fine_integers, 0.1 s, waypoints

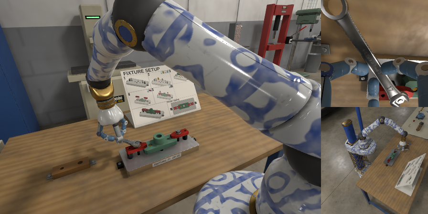R 555 225 71, 1 -10 -99, -40 -91 9, 20, tips 0 -19 132, 17 9 133, -15 7 132. Base. Camera -12 304 449, 82 -39 -41, -44 -90 -4
55506,22533,7101,29790,-6282,429,2039,0,-1852,13215,1701,950,13338,-1514,677,13152,0,0,0

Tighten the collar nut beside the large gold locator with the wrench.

56896,20859,7063,28841,-9490,348,535,0,-1693,13141,636,315,12538,-978,978,12985,-25,20,-3
